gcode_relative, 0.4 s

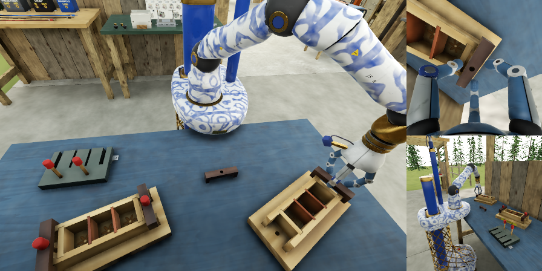R 512 327 106, 3 -7 -100, -41 91 -8, 47, tips 0 -33 147, 26 16 146, -27 16 146. Base. Camera 721 -135 570, -68 15 -72, 17 99 4

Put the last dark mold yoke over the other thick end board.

G91 G1 X-13.8 Y-39.8 Z25.9 A1.0 B-0.7 C-14.0 S49.1
